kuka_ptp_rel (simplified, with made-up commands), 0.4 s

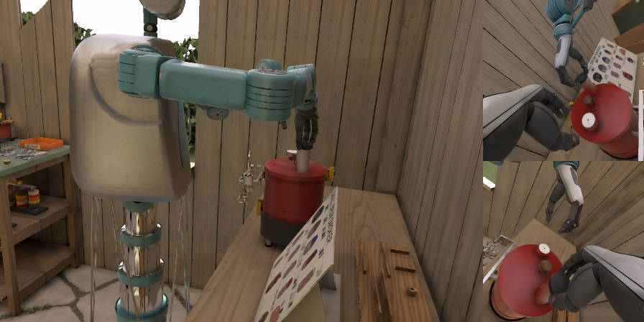R joints 88 36 -84 104 76 -58 20, 478 -50 1150, -1 2 -100, 62 78 1, 42, tips 15 19 124, 21 75 125, 4 76 125. L joints 52 34 -33 111 67 -80 -3, 479 111 1172, 10 -15 -98, -57 81 -18, 44, tips 15 -17 125, 22 -76 125, 4 -76 125. Torso joints 440. Base. Camera 152 -1134 1401, 13 95 -27, 99 -12 6

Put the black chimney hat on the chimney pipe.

R: PTP_REL {A1 -1.03, A2 -0.22, A3 -0.41, A4 -0.32, A5 -1.05, A6 0.77, A7 0.01}
R: GRIP(27.0)
L: PTP_REL {A1 0.04, A2 -0.05, A3 -0.02, A4 -0.23, A5 0.03, A6 0.04, A7 -0.14}
